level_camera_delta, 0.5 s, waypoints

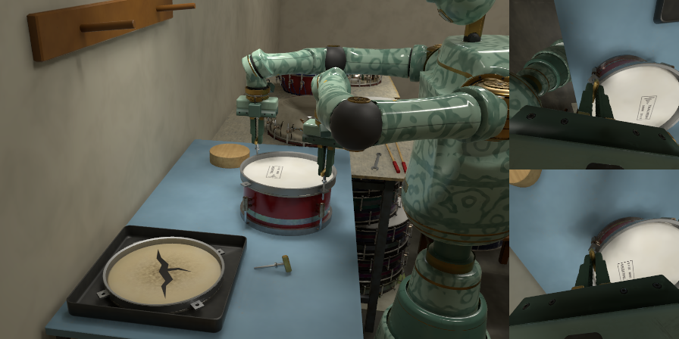R 17 471 1342, 2 100 0, 98 -2 -20, 7. L 182 471 1117, 1 100 1, -90 0 45, 7. Base. Camera 649, 1 39 92, 100 -2 0

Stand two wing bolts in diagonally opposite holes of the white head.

R500512500500500500493 L500512500500500500493 B500500500
